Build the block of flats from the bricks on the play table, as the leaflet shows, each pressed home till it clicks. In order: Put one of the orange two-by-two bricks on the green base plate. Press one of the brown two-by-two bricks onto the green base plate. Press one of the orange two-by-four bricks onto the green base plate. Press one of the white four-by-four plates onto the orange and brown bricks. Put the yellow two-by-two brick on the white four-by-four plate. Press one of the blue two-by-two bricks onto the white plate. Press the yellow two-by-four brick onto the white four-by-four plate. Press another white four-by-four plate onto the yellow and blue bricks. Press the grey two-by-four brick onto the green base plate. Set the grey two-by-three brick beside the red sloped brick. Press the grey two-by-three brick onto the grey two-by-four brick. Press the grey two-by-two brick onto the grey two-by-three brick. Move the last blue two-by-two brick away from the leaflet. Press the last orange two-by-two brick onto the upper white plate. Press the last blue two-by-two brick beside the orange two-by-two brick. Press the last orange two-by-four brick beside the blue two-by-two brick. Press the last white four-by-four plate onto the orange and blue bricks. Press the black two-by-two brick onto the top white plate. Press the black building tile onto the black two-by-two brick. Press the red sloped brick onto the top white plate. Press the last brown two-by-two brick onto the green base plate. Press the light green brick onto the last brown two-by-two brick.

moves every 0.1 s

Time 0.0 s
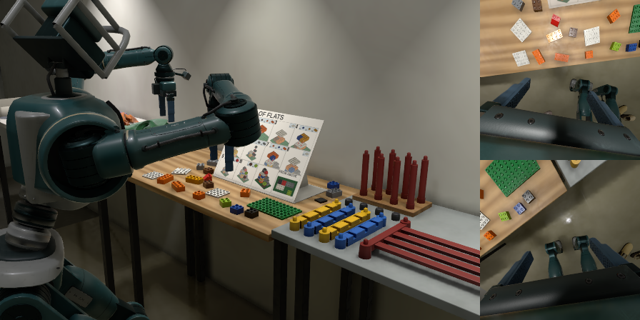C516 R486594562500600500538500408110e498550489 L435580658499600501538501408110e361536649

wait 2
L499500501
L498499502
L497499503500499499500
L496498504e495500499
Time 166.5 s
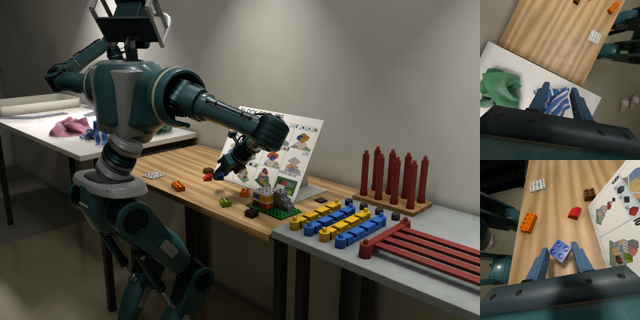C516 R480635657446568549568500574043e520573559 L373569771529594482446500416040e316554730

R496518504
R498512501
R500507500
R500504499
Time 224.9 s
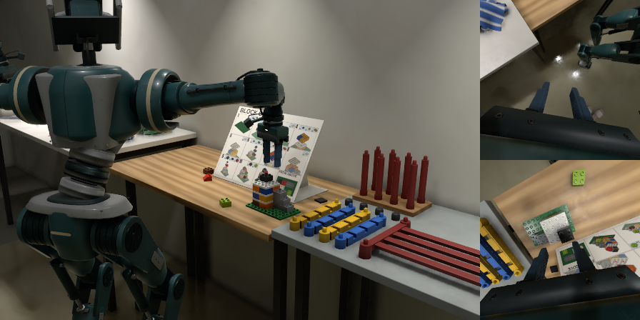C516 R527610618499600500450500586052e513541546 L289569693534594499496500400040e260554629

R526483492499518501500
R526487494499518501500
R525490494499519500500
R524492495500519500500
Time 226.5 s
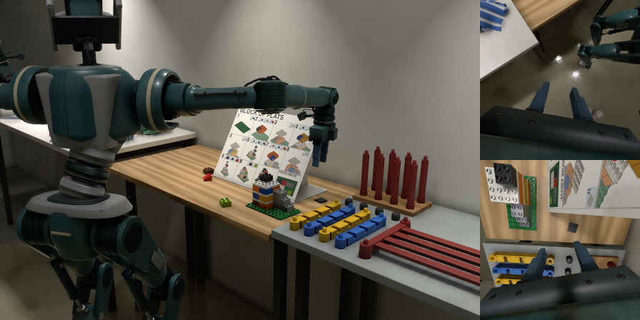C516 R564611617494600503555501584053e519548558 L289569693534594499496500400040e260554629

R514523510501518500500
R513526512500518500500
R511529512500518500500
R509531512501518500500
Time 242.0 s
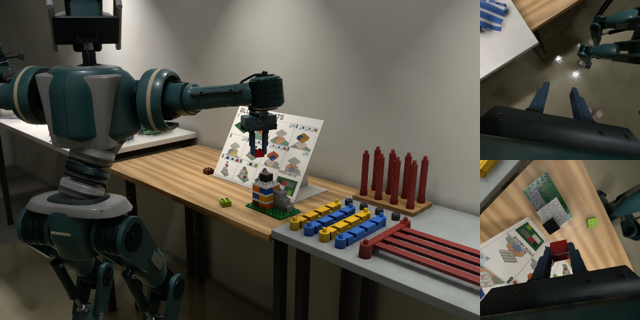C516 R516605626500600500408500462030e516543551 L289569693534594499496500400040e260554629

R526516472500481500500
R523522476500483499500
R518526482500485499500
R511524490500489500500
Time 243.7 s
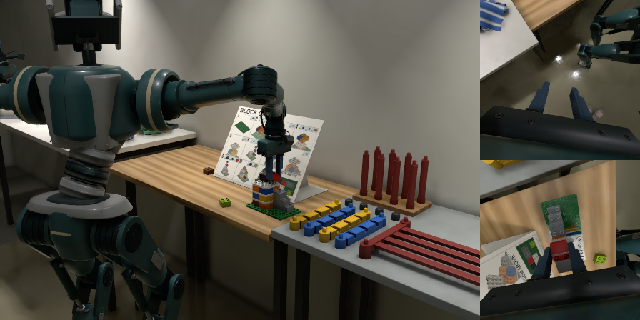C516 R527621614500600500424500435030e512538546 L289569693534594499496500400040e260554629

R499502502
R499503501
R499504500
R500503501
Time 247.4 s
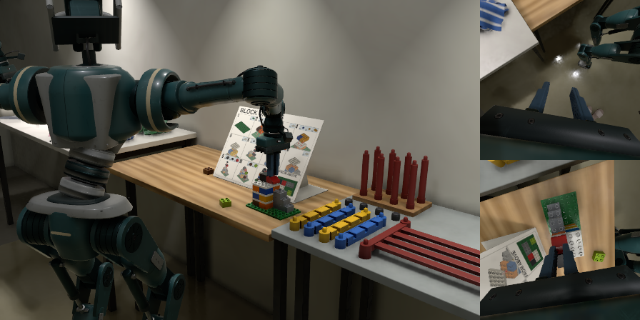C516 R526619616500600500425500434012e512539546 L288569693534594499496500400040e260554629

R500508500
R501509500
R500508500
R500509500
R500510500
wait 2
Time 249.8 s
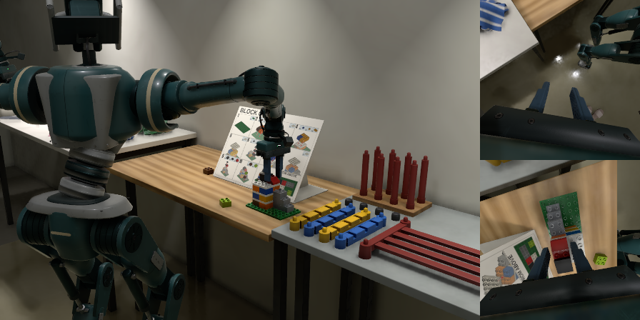C516 R526623615500600500425500434040e513539547 L289569693534594499496500400040e260554629

hold
R500500500500500500460
hold
hold
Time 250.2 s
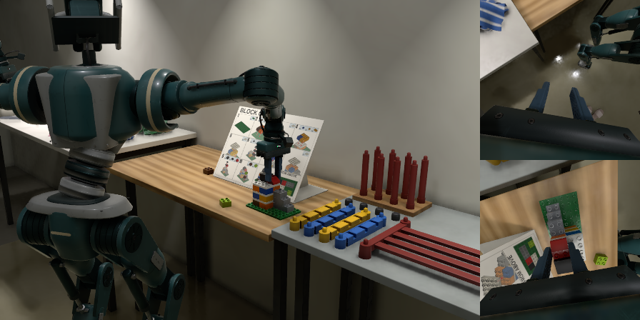C516 R526623615500600500425500434031e513539547 L289569693534594499496500400040e260554629

hold
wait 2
R500498500
R500496500
R501495499
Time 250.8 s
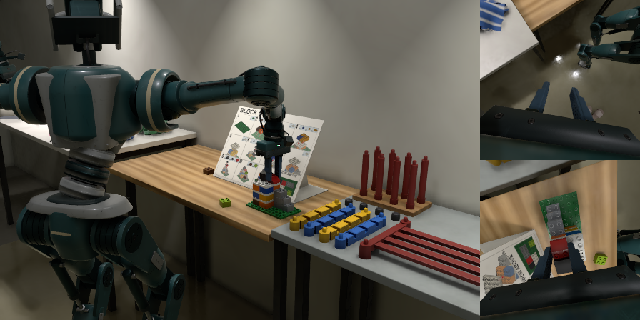C516 R526623615500600500425500434030e513539547 L289569693534594499496500400040e260554629

R502496498
R502497498
R501497499
R500498500
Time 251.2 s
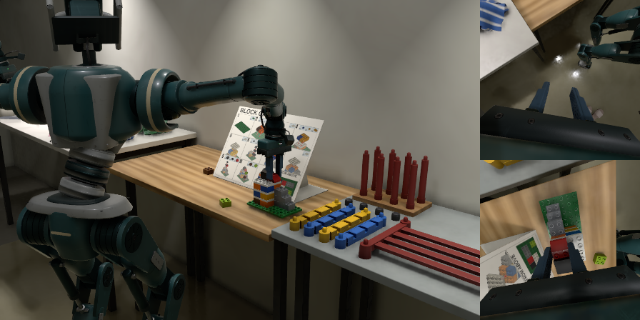C516 R527621615500600500425500434030e512539546 L289569693534594499496500400040e260554629

hold
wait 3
R500501500
R500503500
R500504500
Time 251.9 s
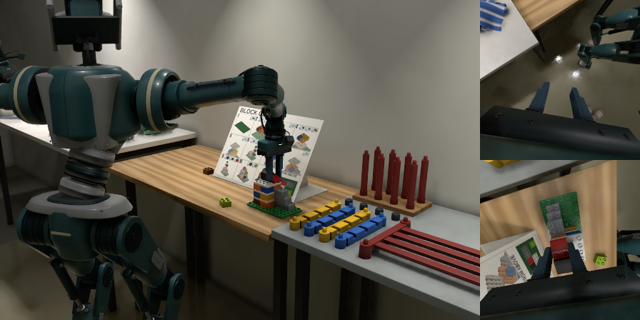C516 R527622615500600500425500434030e512539547 L289569693534594499496500400040e260554629

R499503500
R499502500
R500502500
hold
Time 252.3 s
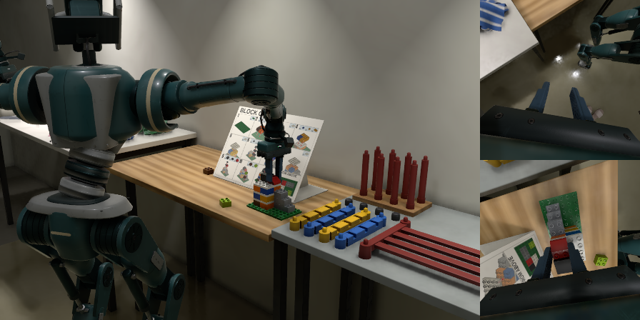C516 R527623615500600500425500434030e513539547 L289569693534594499496500400040e260554629

R500500500
hold
hold
R500500500500500500510
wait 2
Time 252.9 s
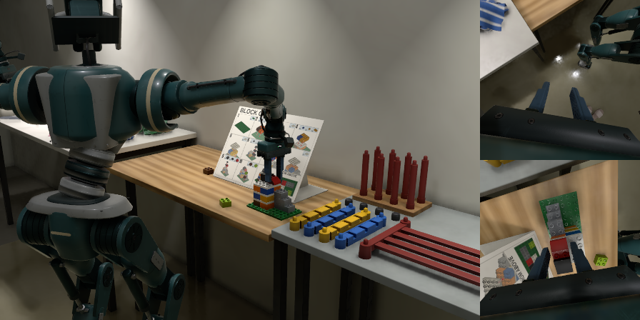C516 R527623615500600500425500434040e513539547 L289569693534594499496500400040e260554629

hold
R500495500
R500486500
R499485500
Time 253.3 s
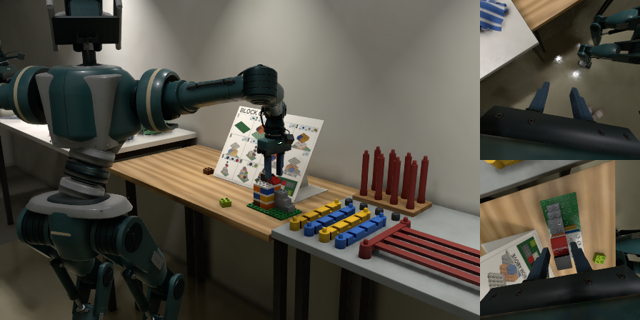C516 R527619615500600500425500434040e512538546 L289569693534594499496500400040e260554629

R499492501
R499499502
hold
hold
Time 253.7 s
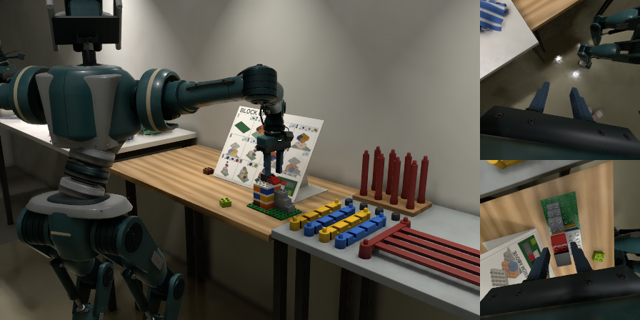C516 R526619615500600500425500434040e512538546 L289569693534594499496500400040e260554629

R500500500500500500472
hold
hold
hold
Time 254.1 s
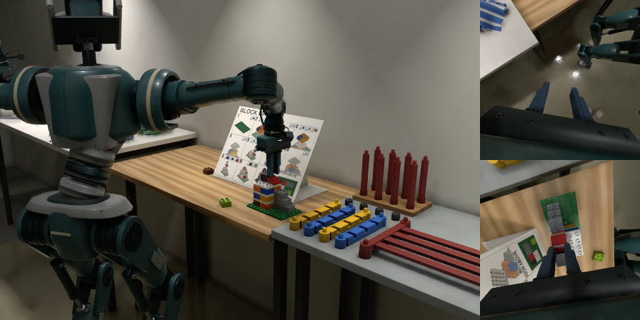C516 R526619615500600500425500434013e512538546 L289569693534594499496500400040e260554629

hold
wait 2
R500503500
R500506500
R500508500
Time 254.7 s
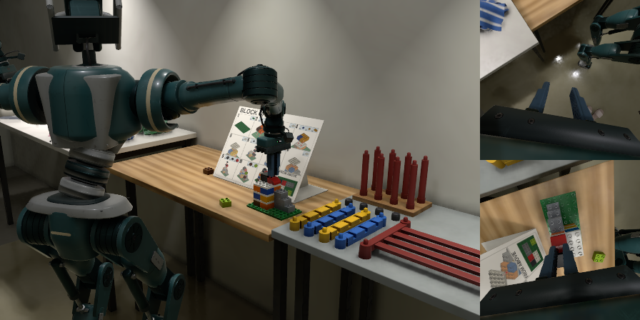C516 R526620615500600500425500434012e512538547 L289569693534594499496500400040e260554629

R500508500
R500509500
R500510500
R500511500
R500513500
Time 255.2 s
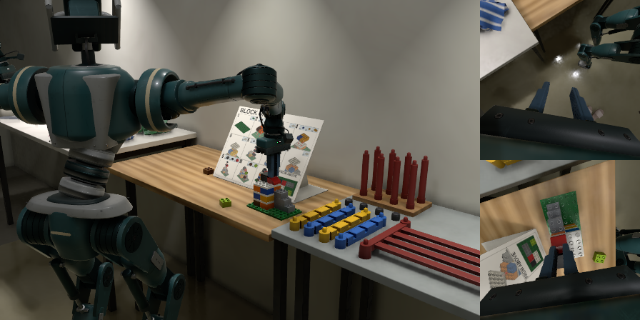C516 R526620615501600500425501434012e512538547 L288569693534594499496500400040e260554629

hold
hold
hold
R500503500e500504499
R498493502
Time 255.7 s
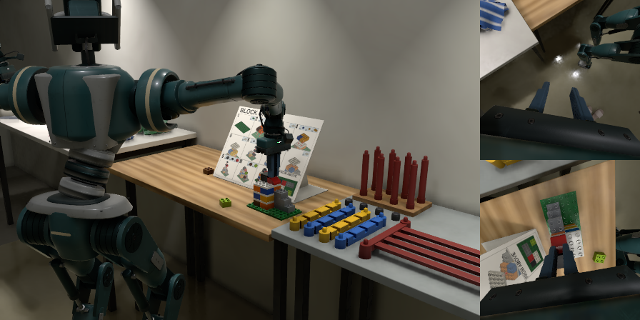C516 R526620615500600500425500434012e512539546 L288569693534594499496500400040e260554629

R489488512
R479488522500500500540
R470492532500500500540
R465495538500500500536
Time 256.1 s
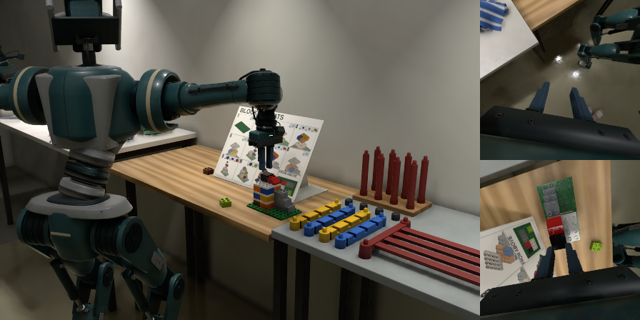C516 R519616624500600500425500434026e515542551 L289569693534594499496500400040e260554629

R462495541
R462496541
R463497541
R462498542
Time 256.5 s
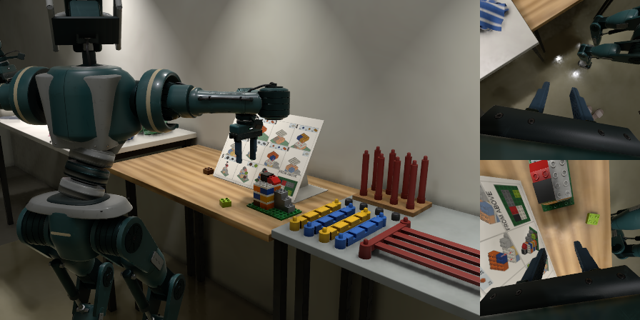C516 R503614641500600500425500434053e523555569 L289569693534594499496500400040e260554629

R462498542500501500500e506529556
R463498542
R464499542
R463500543
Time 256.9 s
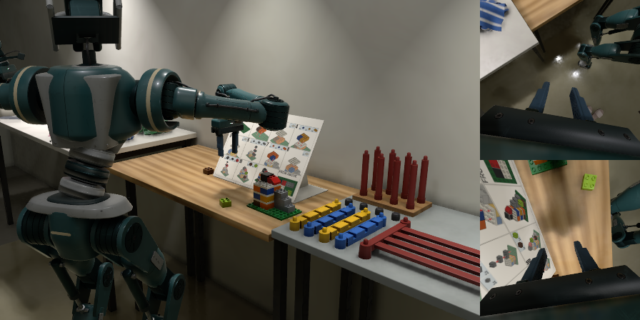C516 R489613657500600499424500435053e523566595 L289569693534594499496500400040e260554629

R465501544
R466502545501500500500
R469504547
R474505549
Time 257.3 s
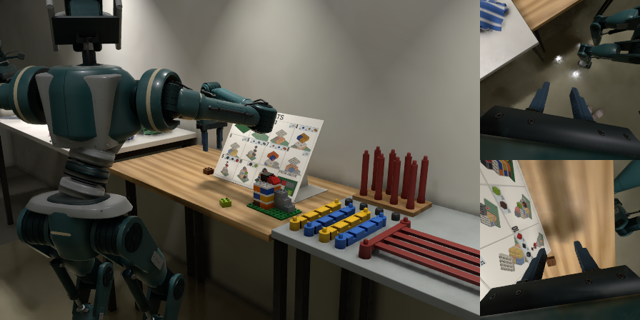C516 R472614679500600500424500435053e515573619 L289569693534594499496500400040e260554629

R481507551
R487510552
R493519550501501500500
R498527544
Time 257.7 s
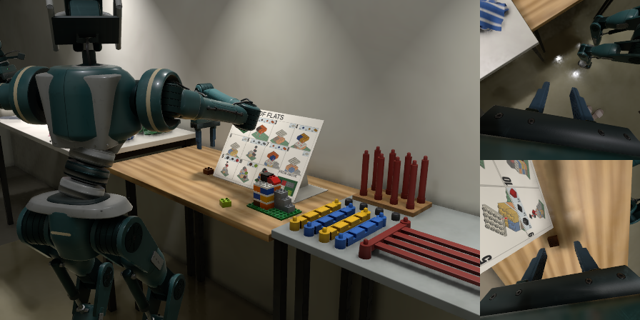C516 R466618701500600499423500436053e503575636 L289569693534594499496500400040e260554629

R501532530
R502533516
R502526506
R501517501
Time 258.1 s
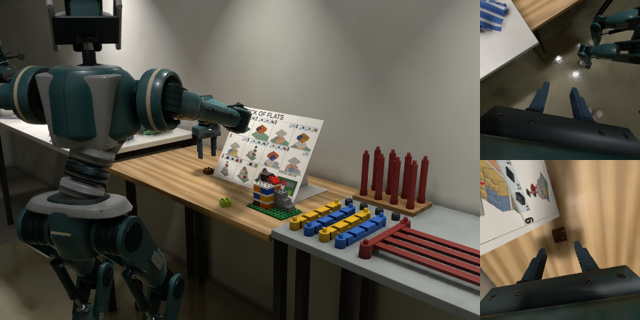C516 R466631709500600500423500436053e496579641 L289569693534594499496500400040e260554629

R501508500
hold
hold
hold
hold
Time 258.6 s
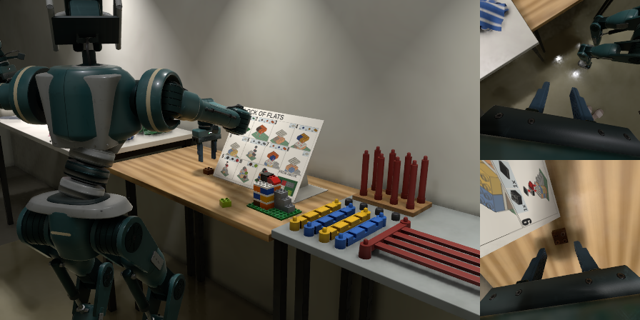C516 R466633709500600500423500436053e496579640 L289569693534594499496500400040e260554629

R502510495500499500500
R504520490
R504525492
R501522498
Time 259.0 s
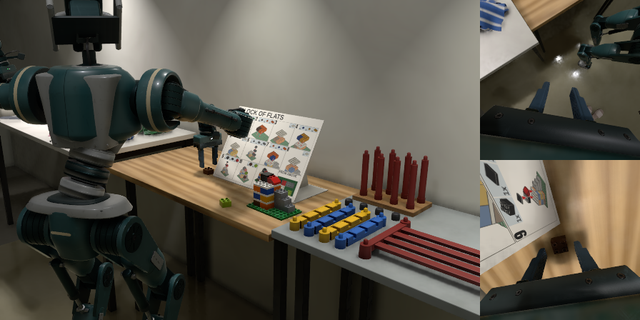C516 R468640707500600500424500435053e498582638 L289569693534594499496500400040e260554629

R500516500
R500509500
hold
hold
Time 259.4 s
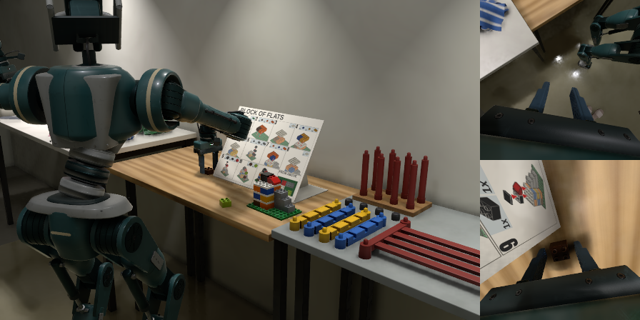C516 R468644707500600500424500435053e497584637 L289569693534594499496500400040e260554629

R500500500500500500460
R500500500500500500460
R500500500500500500460
R500500500500500500462
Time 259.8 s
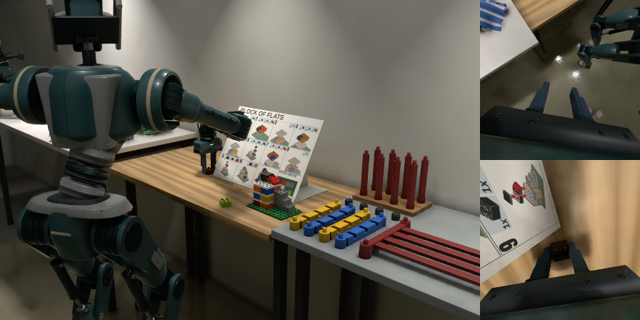C516 R468644707500600500424500435031e497584637 L289569693534594499496500400040e260554629

hold
hold
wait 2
R500489500
R500476500
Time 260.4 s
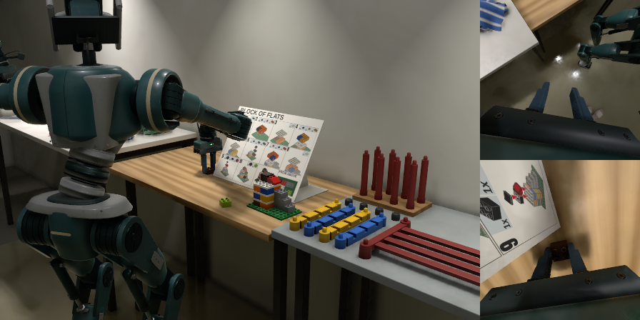C516 R468643707500600500424500435030e497584638 L289569693534594499496500400040e260554629

R501461497500502500500
R502454492500505500500
R504454482499507500500
R506459472499510500500
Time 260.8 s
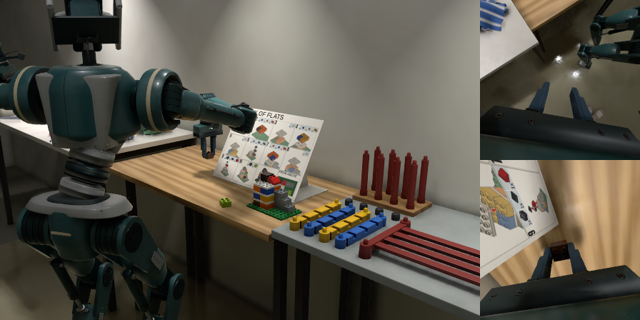C516 R468625703500600500420500440030e502577636 L289569693534594499496500400040e260554629

R509467462500512500500
R511476454499513500500
R513485449499513500500
R515491447499514500500
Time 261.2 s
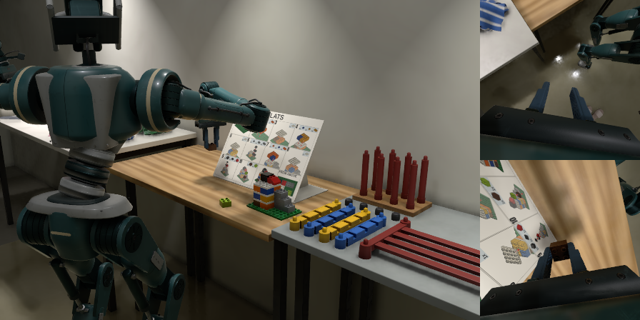C516 R473614684501600501410501456030e513573622 L289569693534594499496500400040e260554629

R516496446499516501500
R518499447499517501500
R520501448499518500500
R522502449499519500500
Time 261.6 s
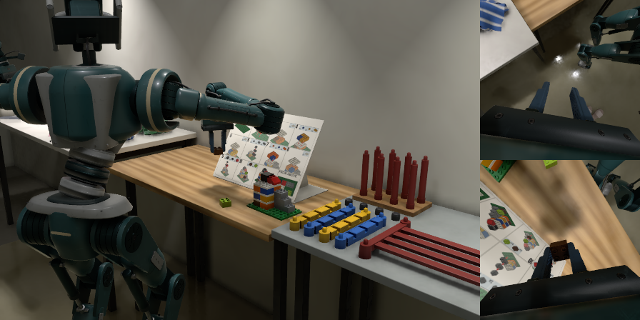C516 R480613662500600500402501479030e522570600 L289569693534594499496500400040e260554629

R524502453499519501500
R526502455500519500500
R528501457500519500500
R529500457499519500500
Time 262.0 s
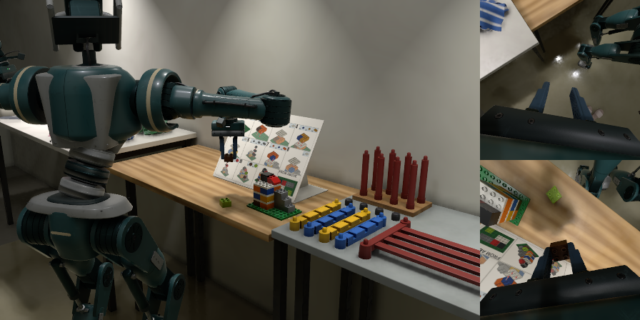C516 R491613642500600501400500507030e524558574 L289569693534594499496500400040e260554629

R531499458499519500500
R533498459500519500500e480463447
R534496459500519500500e475466451
R535495458500519500500
